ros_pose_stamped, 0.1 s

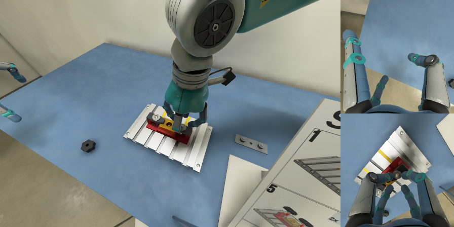R 324 -57 96, 2 1 -100, -86 51 -1, 27, tips 0 -19 122, 21 0 123, 0 21 123, -21 0 123. L 429 373 156, 48 11 -87, 45 -88 14, 61, tips 0 37 123, 92 0 112, 0 -37 123, -96 0 109. Base. Head -6 52. Camera 151 -7 352, 61 -6 -79, -10 -99 0
right_pose: {position: {x: 0.3243, y: -0.0573, z: 0.0965}, orientation: {x: -0.495, y: 0.869, z: -0.001, w: 0.009}}
right_gripper: {position: 0.0266}
right_thumb: {thumb_x: 0.0000, thumb_y: -0.0195, thumb_z: 0.1225}
right_index: {index_x: 0.0208, index_y: 0.0000, index_z: 0.1234}
right_middle: {middle_x: 0.0000, middle_y: 0.0205, middle_z: 0.1230}
right_ring: {ring_x: -0.0206, ring_y: 0.0000, ring_z: 0.1231}
left_pose: {position: {x: 0.4286, y: 0.3726, z: 0.1563}, orientation: {x: 0.936, y: 0.243, z: 0.255, w: 0.008}}
left_gripper: {position: 0.0611}
left_thumb: {thumb_x: 0.0000, thumb_y: 0.0371, thumb_z: 0.1228}
left_index: {index_x: 0.0922, index_y: 0.0000, index_z: 0.1121}
left_middle: {middle_x: 0.0000, middle_y: -0.0374, middle_z: 0.1233}
left_ring: {ring_x: -0.0957, ring_y: 0.0000, ring_z: 0.1091}
base: {forward: 0.0000, left: 0.0000, turn_left: 0.000}
head: {pan: -0.103, tilt: 0.908}

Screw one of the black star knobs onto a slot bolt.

right_pose: {position: {x: 0.3249, y: -0.0574, z: 0.1263}, orientation: {x: -0.494, y: 0.867, z: 0.005, w: 0.067}}
right_gripper: {position: 0.0290}
right_thumb: {thumb_x: 0.0000, thumb_y: -0.0214, thumb_z: 0.1225}
right_index: {index_x: 0.0220, index_y: 0.0000, index_z: 0.1233}
right_middle: {middle_x: 0.0000, middle_y: 0.0207, middle_z: 0.1231}
right_ring: {ring_x: -0.0207, ring_y: 0.0000, ring_z: 0.1225}
left_pose: {position: {x: 0.4284, y: 0.3723, z: 0.1566}, orientation: {x: 0.936, y: 0.243, z: 0.256, w: 0.008}}
left_gripper: {position: 0.0620}
left_thumb: {thumb_x: 0.0000, thumb_y: 0.0373, thumb_z: 0.1229}
left_index: {index_x: 0.0955, index_y: 0.0000, index_z: 0.1089}
left_middle: {middle_x: 0.0000, middle_y: -0.0381, middle_z: 0.1234}
left_ring: {ring_x: -0.0958, ring_y: 0.0000, ring_z: 0.1091}
